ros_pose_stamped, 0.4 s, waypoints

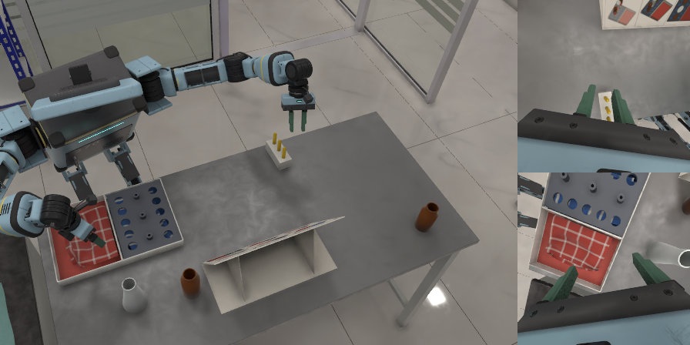R 522 -209 1044, -9 25 -96, 94 35 0, 100. L 561 571 1086, 38 -22 -90, -51 -86 0, 30. Base. Camera 1426 -289 2361, -48 39 -79, 59 81 4
right_pose: {position: {x: 0.5216, y: -0.2092, z: 1.0439}, orientation: {x: -0.563, y: -0.815, z: -0.078, w: 0.111}}
right_gripper: {position: 0.0998}
left_pose: {position: {x: 0.5606, y: 0.5713, z: 1.0863}, orientation: {x: 0.941, y: -0.256, z: 0.215, w: 0.056}}
left_gripper: {position: 0.0302}
base: {forward: 0.0000, left: 0.0000, turn_left: 0.000}

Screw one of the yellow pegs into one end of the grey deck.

right_pose: {position: {x: 0.5211, y: -0.2095, z: 1.0442}, orientation: {x: -0.563, y: -0.815, z: -0.078, w: 0.110}}
left_pose: {position: {x: 0.5601, y: 0.5711, z: 1.0867}, orientation: {x: 0.941, y: -0.256, z: 0.215, w: 0.056}}
base: {forward: 0.0017, left: -0.0416, turn_left: 0.083}
